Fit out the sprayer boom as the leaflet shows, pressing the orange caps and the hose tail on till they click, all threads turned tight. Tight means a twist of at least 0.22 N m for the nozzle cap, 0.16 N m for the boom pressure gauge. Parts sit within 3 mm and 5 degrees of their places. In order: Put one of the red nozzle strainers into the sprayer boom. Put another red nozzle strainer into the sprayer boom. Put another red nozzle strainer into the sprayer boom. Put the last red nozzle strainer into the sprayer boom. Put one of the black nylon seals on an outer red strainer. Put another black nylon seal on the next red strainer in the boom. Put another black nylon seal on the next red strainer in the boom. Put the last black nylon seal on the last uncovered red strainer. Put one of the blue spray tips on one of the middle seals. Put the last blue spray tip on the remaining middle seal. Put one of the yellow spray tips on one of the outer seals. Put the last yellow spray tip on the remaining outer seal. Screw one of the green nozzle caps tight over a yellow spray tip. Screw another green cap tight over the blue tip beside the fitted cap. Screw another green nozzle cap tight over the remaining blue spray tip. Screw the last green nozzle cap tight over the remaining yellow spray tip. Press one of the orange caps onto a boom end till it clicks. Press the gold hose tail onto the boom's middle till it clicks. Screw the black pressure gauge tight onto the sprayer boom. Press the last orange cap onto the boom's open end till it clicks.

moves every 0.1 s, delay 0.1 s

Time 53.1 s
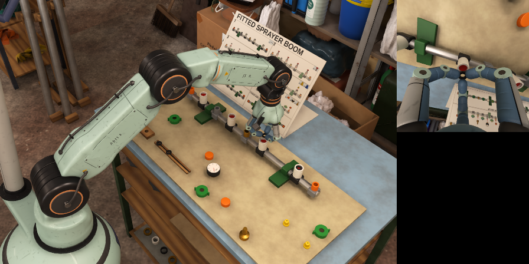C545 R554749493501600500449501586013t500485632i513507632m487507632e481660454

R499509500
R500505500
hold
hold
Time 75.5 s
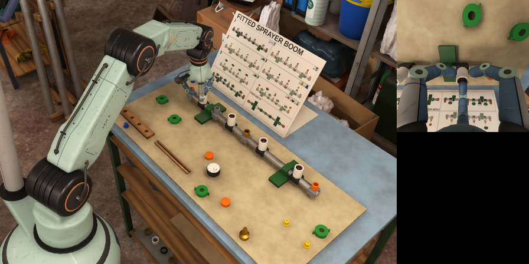C545 R501752547501600501481499598031t500479633i519511633m476514640e457659478

R500492500m507496493
Rm507495493
Rm505497496
hold
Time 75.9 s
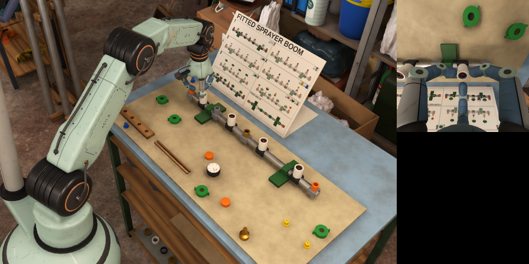C545 R501748547501600501481500598029t500479633i519511633m479512635e457658477

hold
Rt500493506i506503506m495503505
Rt500477513i522513514m478513514
Rt500454515i537521515m463522515
Rt500453508i543525507m456525507
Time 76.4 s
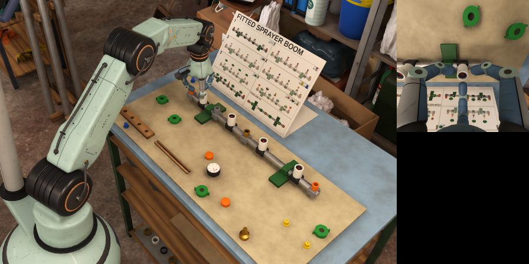C545 R501748547501600501481500598043t500471639i526515640m474515640e457658477

Rt500464501i532519500m467519500
Rt500481497i518510497
Rt500492498
hold
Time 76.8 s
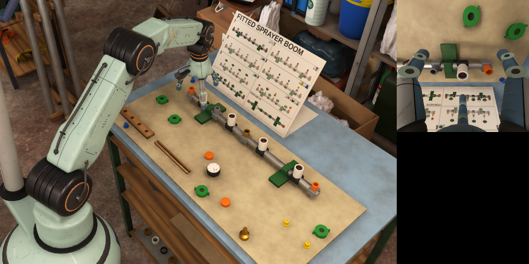C545 R501748547501600501481500598142t500421648i569540647m430540647e457658477

hold
R504500501t500506501i495497500m506497500
R508500502t500513500i490494500m511494500
R510501502i490495500
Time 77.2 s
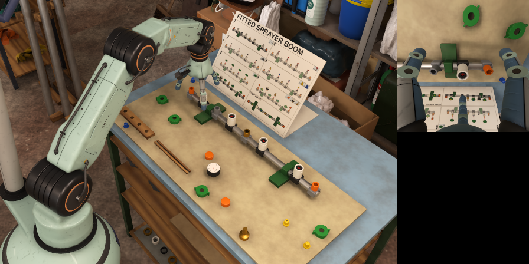C545 R502748547501600501481500598142t500419647i570540647m430540647e458659477

R510501502t500509499i491495499m508495499
R510500502t500506499i491495499m509495499
R509500502t500505500i490494500m509494500
R509501502t500505500i489494500m510494500
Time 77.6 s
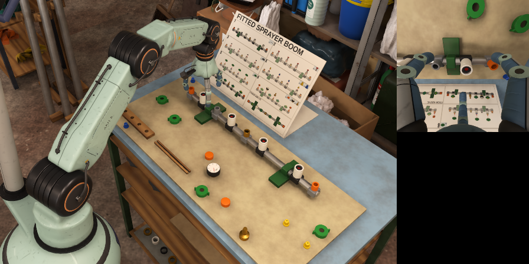C545 R506748548501600501481500598116t500434646i556533647m443533647e460662478

R510500502t500506500i489494500m510494500
R510501502t500508500i490494500m510494500
R510501502t500508500i490494500m510494500
R509500502t500509500i490494500m510494500
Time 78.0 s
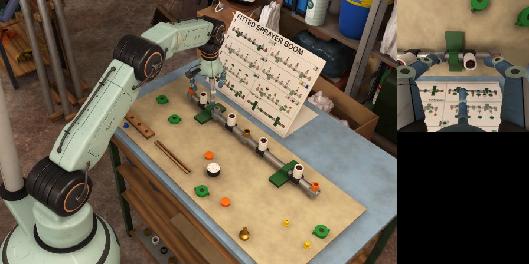C545 R510749549501600500481500598092t500441646i544525646m455526647e462665480

R509500502t500509500i490494500m510494500
R509500502t500509500i490494500m511494500
R510500502t500512500i490494500m511494500
R510501502t500512500i490494500m511494500
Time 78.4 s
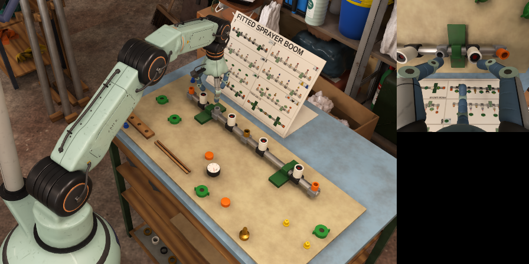C545 R515749550501600501481500598066t500452646i532519647m467519647e464669481

R510501502t500512500i490494500m511494500
R509501502t500512500i495497500m505497500
R509500502t500512500i495497500m505497500
R509500502t500512500
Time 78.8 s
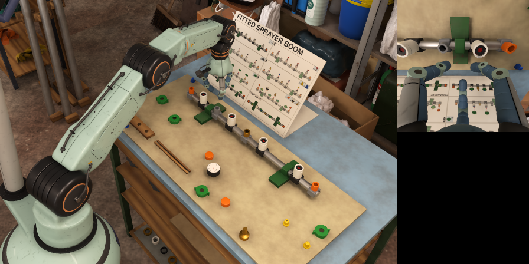C545 R519749551501600501481500598039t500467647i521512647m479512647e467674482

R509500502t500502499i494497498m506496498
R510500503t500504500i499499500m501499500
R510501503t500503499i496498498m504498498
R510501502t500503501i501501501m499501501
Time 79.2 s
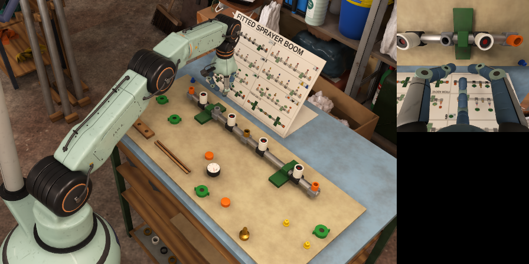C545 R522749552501600500481500598027t500476646i517510646m483510646e469680483

R509500501t500501499i498499499m503499499
R505500501t500500501i502501501m498501501
hold
hold
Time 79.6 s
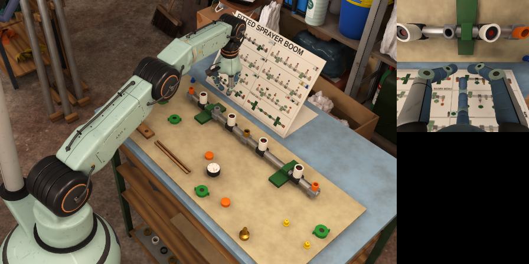C545 R526749553501600500481500598023t500479646i516509646m484510646e471686485

hold
hold
B500503500
B500508500
B500513500
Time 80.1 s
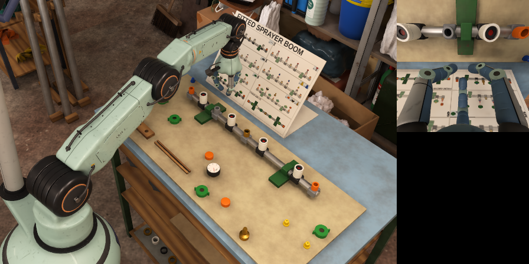C545 R526749553501600501481500598026t500479647i518510646m482510647e471686485

B500519500
B500524500
B501527500
B501530500
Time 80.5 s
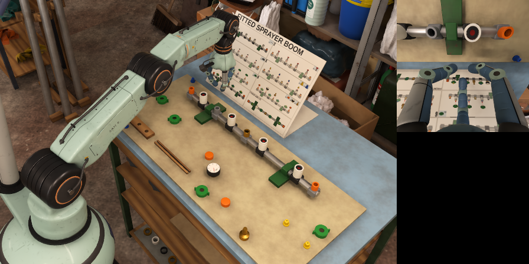C545 R520749560501600501481500598026t500479647i518510646m482510647e466686491

B501533500
B501535500
B500536500
B500536499
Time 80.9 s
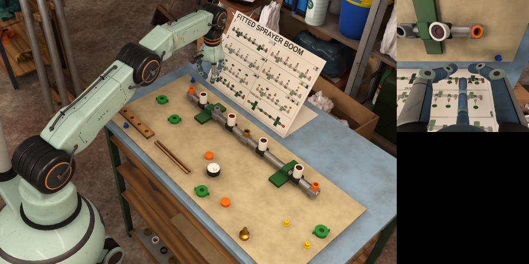C545 R512749570501600501481500598026t500479647i518510646m482510647e457686502

B501535499
B501534500
B501531500
B500527500
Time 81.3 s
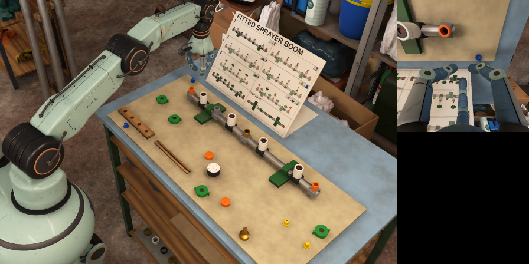C545 R501749583501600500481500598026t500479647i518510646m482510647e447686514

B500523500
B500519500
B501515500
B501509500
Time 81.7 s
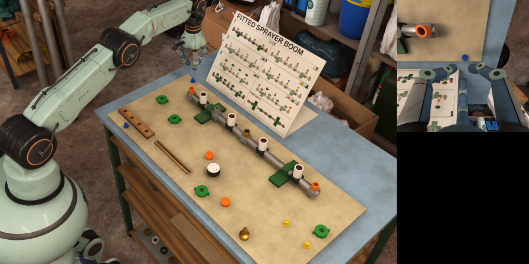C545 R495749590501600500481500598026t500479647i518510646m482510647e440686522

hold
hold
hold
hold
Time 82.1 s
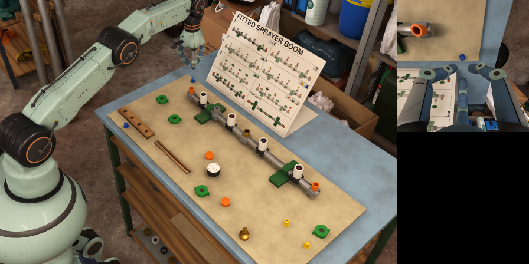C545 R494749591501600501481500598026t500479647i518510646m482510647e439686523

hold
hold
hold
R500506500
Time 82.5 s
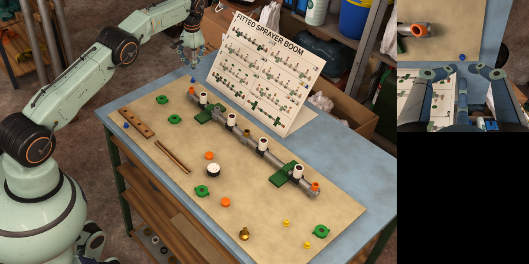C545 R494749591501600501481500598026t500479647i518510646m482510647e439686523

R500513500
R500520500
R500524500
R500525500
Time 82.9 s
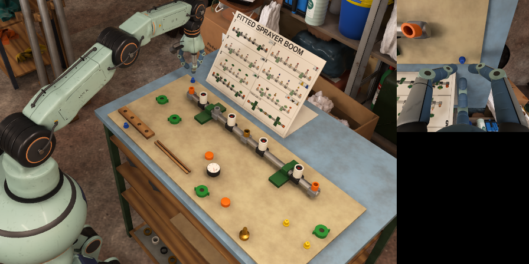C545 R494755591501600500481500598026t500479647i518510646m482510647e439687524

R500525499
R500522500
R500517500t500506499i496498500m504497500
R499511500
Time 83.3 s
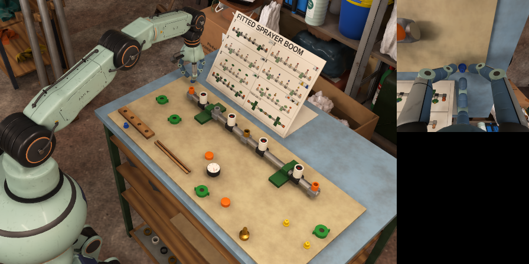C545 R494765591501600500481500598026t500479647i518510646m482510647e440690524

R500506500t500506500i496497500m505497500
Rt500504500i496497500m505498500
R500501500t500504500i496497500m505498500
Rt500505500i495498500m505497500
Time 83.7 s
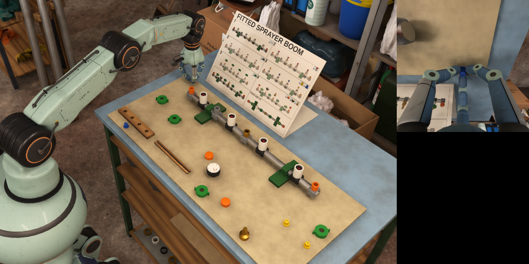C545 R494768591501600501481500598013t500486647i513507647m487507647e440691524

Rt500501500i495498500m501499500
Rt500502499i497498498m504497498
Rt500507496i491495494m511494493
Rt500510495i489493493m514492492
R500499500
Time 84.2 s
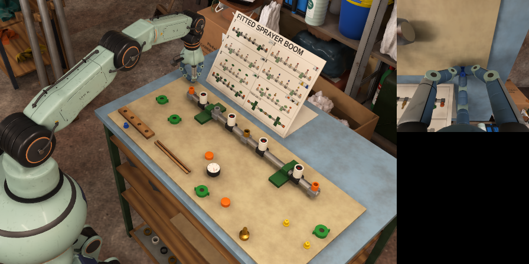C545 R494768591501600501481500598009t500488647i511506647m489506647e440690524

R500493500i489494494m512493493
R501486498
R505479490
R511473479
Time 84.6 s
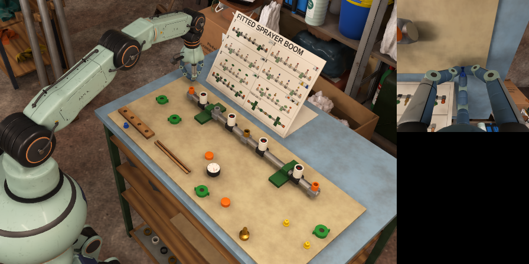C545 R494765591501600500481500598008t500488646i510505646m490506647e440689524

R517471466
R522472456
R524475451
R525479449
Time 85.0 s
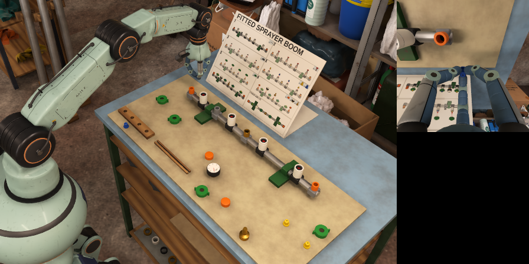C545 R501753578501600501481499598008t500488646i510505646m490506647e442675515

R526482448
R526485447
R526487447
R526490447
